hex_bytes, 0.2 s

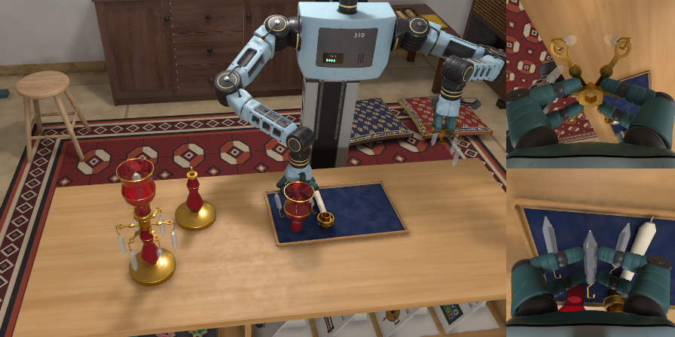R 150 1086 1217, 1 100 -4, 97 0 23, 12, tips 19 -14 108, 19 14 108, -19 14 108, -19 -14 108. L 596 887 1300, 2 100 1, -24 1 -97, 21, tips 19 19 109, 19 -19 109, -19 -19 109, -19 19 109. Base. Camera 1118, 0 62 78, 100 -1 0

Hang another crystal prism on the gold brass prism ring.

7C18B765E7E26A3706FFF800800800800800800800800800800800800800800800800800800F07800800800800800800800800800800800800800800800
